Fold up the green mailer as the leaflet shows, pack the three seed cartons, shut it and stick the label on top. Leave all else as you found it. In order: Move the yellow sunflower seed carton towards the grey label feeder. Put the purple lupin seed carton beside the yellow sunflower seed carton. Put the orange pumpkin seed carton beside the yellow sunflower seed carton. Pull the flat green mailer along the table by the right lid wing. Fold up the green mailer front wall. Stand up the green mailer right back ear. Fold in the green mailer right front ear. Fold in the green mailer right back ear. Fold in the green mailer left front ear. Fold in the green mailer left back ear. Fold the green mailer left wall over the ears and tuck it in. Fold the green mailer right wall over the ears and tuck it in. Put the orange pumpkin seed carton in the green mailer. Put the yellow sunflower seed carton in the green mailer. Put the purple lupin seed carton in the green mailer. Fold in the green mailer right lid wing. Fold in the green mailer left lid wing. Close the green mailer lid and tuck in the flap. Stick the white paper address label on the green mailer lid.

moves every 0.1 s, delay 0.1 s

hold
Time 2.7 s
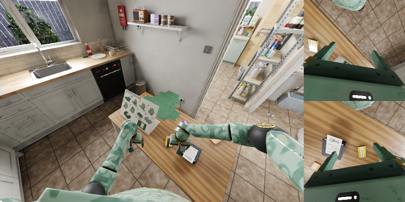C543 R538676320500600500400500509110e589579289 L467676325500600501400500509110e447619255

Le495500502
Le487500504
Le483500505
hold
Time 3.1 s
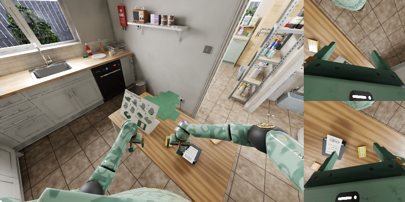C543 R538676321500600500400500509110e589580289 L467676325500600501400500509110e445619256

hold
R500499499
hold
hold
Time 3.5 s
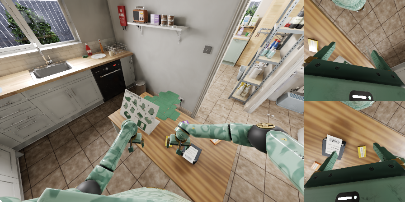C543 R537676320500600500400500509110e589580289 L467676325500600501400500509110e442619256

hold
B499499495
B498498484
B496496469
B494494454
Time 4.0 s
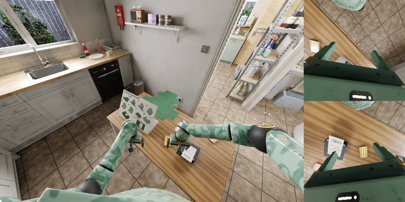C543 R538676320500600500400500509110e588579290 L467676325501600501400500509110e442619256

B493492442
B492491433
L500499499 B491490428
B490489424
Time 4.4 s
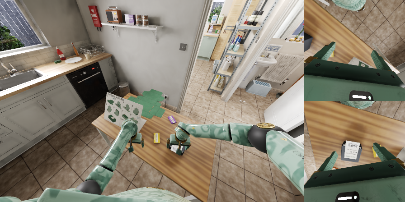C543 R538676320500600500400500509110e589579289 L467676325500600501400500509110e443619256

B490490426
B491491430
B492492438
B494493449
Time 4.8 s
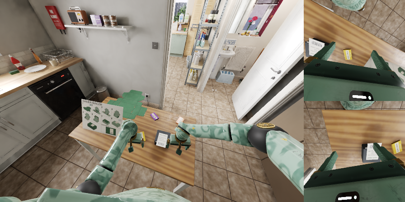C543 R537676321499600500400499509110e586579292 L467676325500600501400500509110e441619256

B495494460
B497496476
B499498489
hold
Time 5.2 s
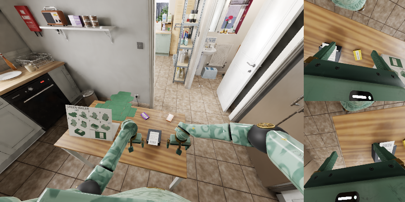C543 R537676321499600500400499509110e588579289 L467676325500600501400500509110e442619256

hold
hold
hold
hold
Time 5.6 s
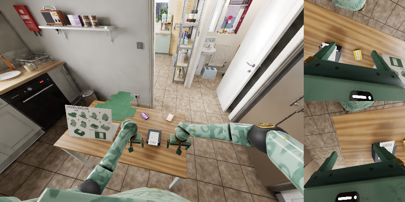C543 R538676320500600500400500509110e589579289 L467676325500600501400500509110e443619256

R500499500 L500499500
Re503502501 Le502505499
Re505504502 L500499500e504511498
R500499499e507506503 Le506516498
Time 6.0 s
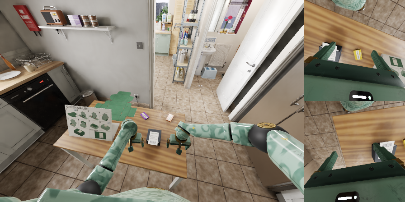C543 R537674320499600500400499508110e590578289 L467674325500600501400500509110e443620256

Re507506503 Le507517498
Re507507503 Le508517499
R500500500e505506503 Le507515500
Re504505502 L500500500e506512500
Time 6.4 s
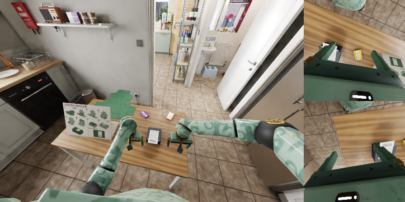C543 R537667320500600500400500509110e592574290 L467668325501600501400500509110e445619255

R500500500 Le504507500
hold
hold
hold
hold
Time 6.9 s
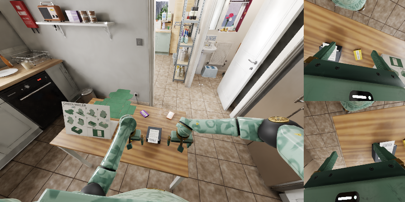C543 R537665320500600500400500509110e593573290 L467665324500600501400500509110e447619255

L500500501
L504496507502500500500
L510488517505500499500e493497514
L517479528508501497500e485495524
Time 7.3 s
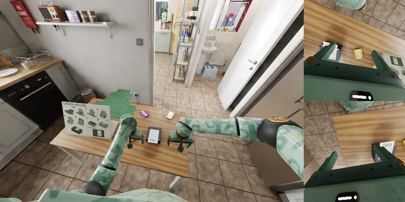C543 R537665320500600500400500509110e593573290 L468664327501600503400500509110e447619256

L522471537511501496500e480491534
L525466540512500496500e477485541
L525463540512500496500e472478547
L519465535510499497500e468472549
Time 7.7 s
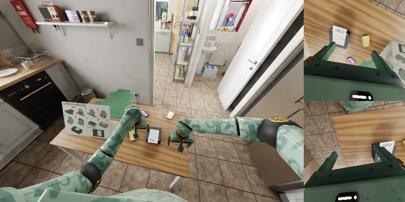C543 R537665320500600500400500509110e593573290 L478652342505598518401503510110e440615269

L509470530507496498500e465465549
L496476526504493499500e463459546
L482481522502489500500e462455540
L471486519500486501500e463453533
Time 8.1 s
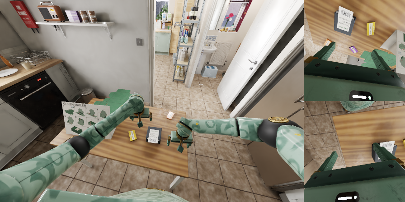C543 R537665320500600500400500509110e593573290 L480640354504596527400504503110e426601289

L462489516499483502500e466454525
L457490514499482502500e469457519
L459491511499483501500e473464512
L465493508499485501500e480472507
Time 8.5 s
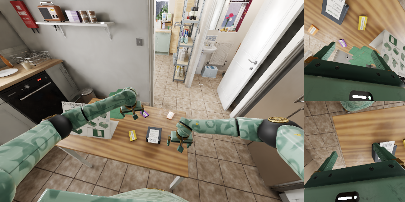C543 R537665320500600500400500509110e593573290 L464636360495596527402501479110e412583300

L475495505499489500500e487481504
L487497502499494500500e494490502
hold
L500499500
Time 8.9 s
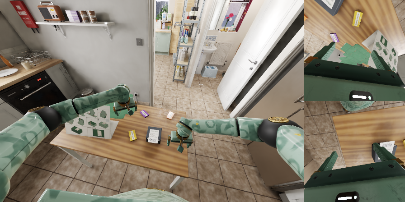C543 R537665320500600500400500509110e593573290 L455634362491597524406500466110e405574302

hold
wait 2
R498500499500501501500
R494501497499504503500
R488501495499507506500e500503499
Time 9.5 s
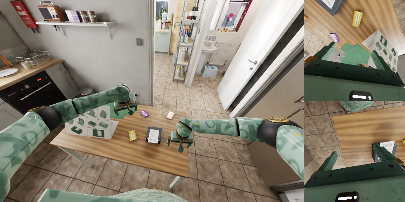C543 R537665320499600500400499509110e593573290 L455634363491597524406500466110e405574302

R483502494498510509500e500503499
R477501493497513511500e500504498
R472501491496516514500e500507496
R466499491495520517500e501508495
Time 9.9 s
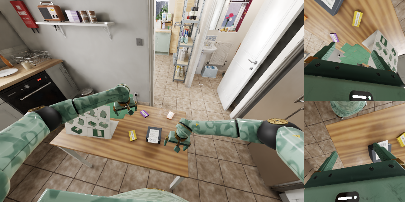C543 R530666317488599498403488523110e593574289 L455634362491597524406500466110e405574302

R462497491492524519500e501510494
R459493492490527521500e501511494
R457489494488530523500e502511493
R456484497485534525500e502512492
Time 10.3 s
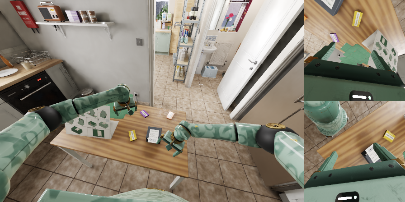C543 R515665314461592496422470555110e593578287 L455634363491597524406500466110e405574302

R457480501481537526500e501513491
R459475507478540528500e502513490
R464470514475543530500e502513489
R472466523471545532500e503513488
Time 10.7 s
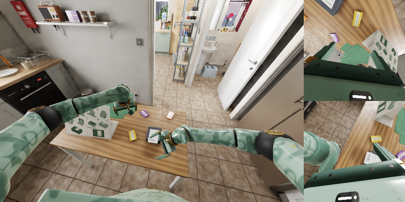C543 R495655315427568505483474595110e593584283 L455634363491597524406500466110e405574302

R482462533468547534500e504512488
R495460543465550537500
R510459551463550539500
R525461556462549540500e507504491
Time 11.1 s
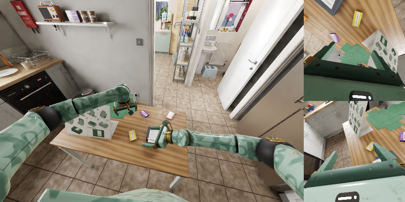C543 R489641327414540532543521588110e594587280 L455634363491597524406500466110e405574302

R537465558464547539500e508500494
R546470556467544538500e509496497
R554474552468543538500e510494498
R558479546470542538500e510492498
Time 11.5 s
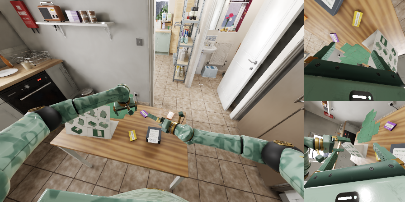C543 R502627351432523569552582523110e598587278 L455634363491597524406500466110e405574302

R559485537472541537500e509492499
R559490529473540536500e510491499
R557495519475538535500e510491499
R554499512476537533500e510490499
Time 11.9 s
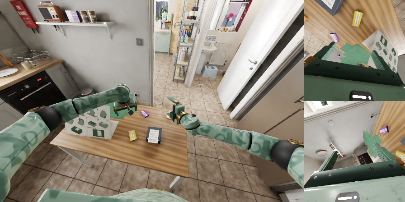C543 R529620368470533589489592463110e603583277 L455634363491597524406500466110e405574302

R548502503478535531500e508491499
R544503497478534529500e508490499
R537505491479532527500e508491499
R531505486480530524500e507492499
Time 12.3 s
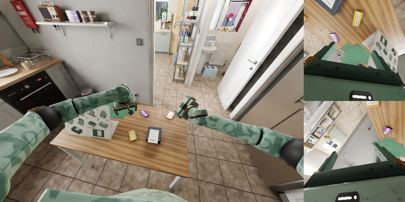C543 R548622369494554584433560457110e607579277 L455634363491597524406500466110e405574302

R525504483482527521500e507492499
R521502482483526519500e506491499
R517502480484523517500e506492499
R513500480485520514500
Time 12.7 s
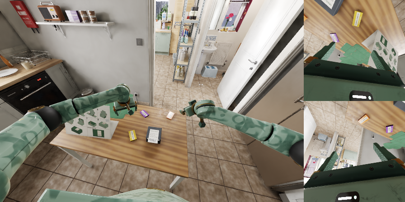C543 R558624362504574567406526477110e609576276 L455634363491597524406500466110e405574302

R509499480487518512500
R507497482489516510500
R505497484490513508500
R503498487491510507500
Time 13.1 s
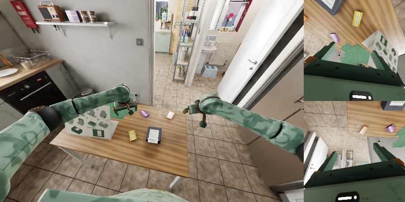C543 R562623355505585553400509496110e611574275 L455634363491597524406500466110e405574302

R502498489493508505500
R502498492495506504500
R501498494497503502500
R501499497499502501500
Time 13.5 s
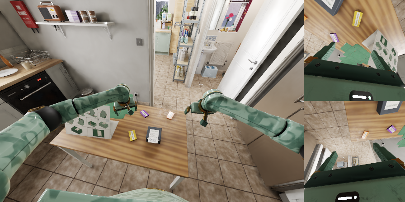C543 R563623350504590543400500509110e612572275 L455634363491597524406500466110e405574302

hold
hold
hold
R500502499 L500502499
R500506499e499509500 L500507499e500508500
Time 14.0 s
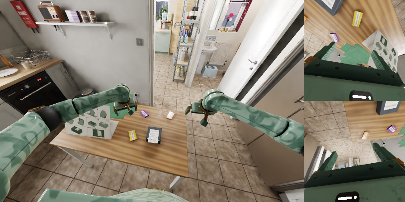C543 R563622350504590542400500510110e612572275 L455634363491597524406500466110e405574302

R500512500e499516500 L500512499e500515500
R500517500e499521500 L500516500e500521500
R500520500e500523500 L500520501e500523500
R500524500e500525500 L500524500e500525500
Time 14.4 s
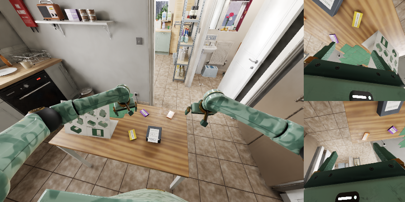C543 R563623350504591542400500510110e612574274 L455635362491597524406500466110e405575301

R500527500499500500500e499526500 L500527499e500526500
R500524499e500525501 L500524499e500525500
R499523499e501525500 L499523500e499525501
R500521500e501524501 L499521500e499524501
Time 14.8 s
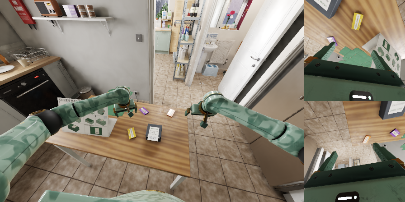C543 R563625348504591541400500510110e611575273 L455636361491597524406500466110e405577300

R500522500e501524501 L500521499e499523501
R500519500e502522501 L501519500e499522502
R500521499e502523501 L500521500e499523502
R500522499e502524501 L500523500e499524502
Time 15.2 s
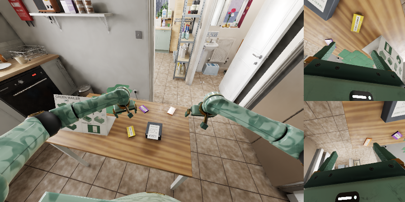C543 R563625347504591541400500510110e612576272 L455636359491597524406500466110e405577299

R500523500e501524501 L500523499e499524502
R500521500e501523501 L500521499e499523502
R500519499e502522501 L499519499e499522502
R500518499e502521502 L499518500e498521502
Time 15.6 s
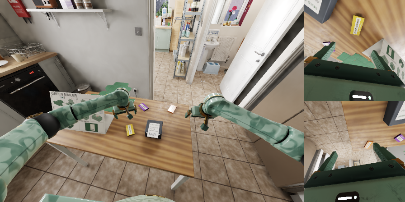C543 R563625345504591541400500510110e612578271 L455637357491597524406500466110e404579298

R500520500e502522502 L500520500499500500500e499522503
R499522500e502524502 L500522500e499524503
R500521500e502524502 L500521500e498524503
R500521500e502524502 L500521500e497524502
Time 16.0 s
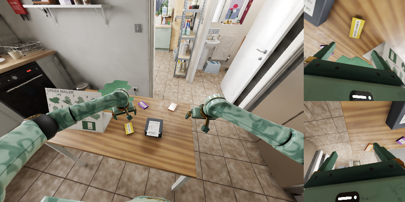C543 R562625343504591541400500510110e613577269 L454636355491597523406500466110e403579297

R500521499e502524502 L500521499e498523502
R500521499e502523502 L500521499e497523502
R500520500e502523502 L500520500e497522503
R500520500e502523503 L500520500e497523503
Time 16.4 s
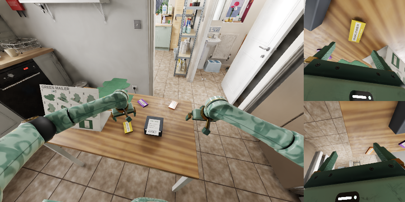C543 R562624339504591541400500510110e613579267 L454636352491597524406500466110e402581295

R500520499e503523503 L500519500e497523503
R500516500e503521503 L500516500501500500500e496521504
R500511500e503518503 L500512500e496517504
R499507499e502512502 L500507499e498511502
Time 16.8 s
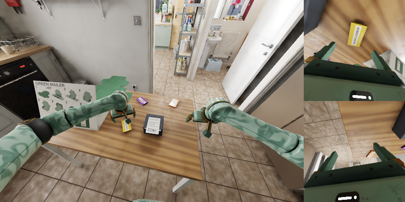C543 R562623336504591542400500510110e614578265 L454635349491597524406500466110e400579293

R499502499 L500501499
R500499499501500500500
hold
R500501500
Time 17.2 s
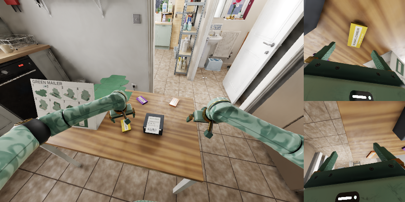C543 R562622335504591542400500510110e614578265 L454633348491597525406500466110e399579293

hold
L500503500500500500497
L500510500
L499519501500500500497
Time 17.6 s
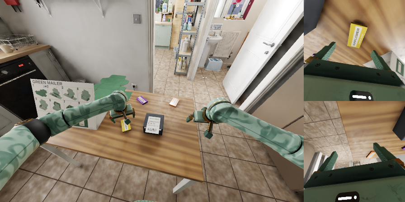C543 R562622335504591542400500510110e614578265 L454634348491597524406500466107e400580292

L498526501
L498528501500501500497
L498523501
L499518500500500500497
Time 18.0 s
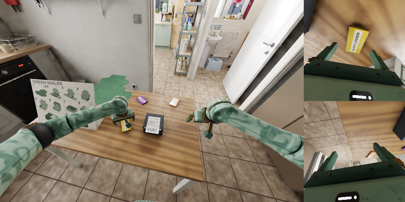C543 R562622335504591542400500510110e614578265 L453644349491597524406500466101e401583291

L500514499
L500512499501500500497
L500506500
L500502500500500500497
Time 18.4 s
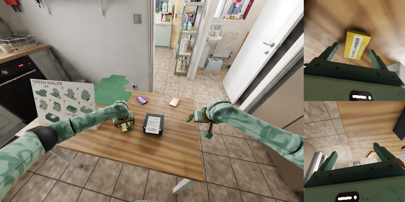C543 R562622335504591542400500510110e614578265 L453650349491597524406500467095e403586290

hold
L500500499500500500497
hold
L500499499500500500497
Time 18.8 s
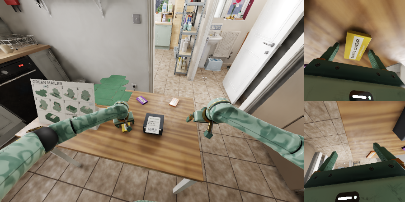C543 R562622335504591542400500510110e614578265 L453651349491597525406500467089e403587289

hold
L499500500500500500497
hold
L500500500500500500497
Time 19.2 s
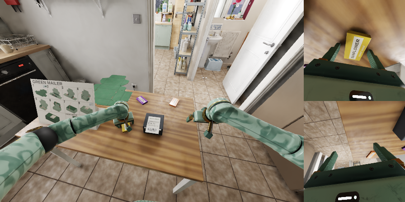C543 R562622335504591542400500510110e614578265 L453651349491597524406500467083e403586290

hold
L500499500500500500497
hold
L500500500500500500497
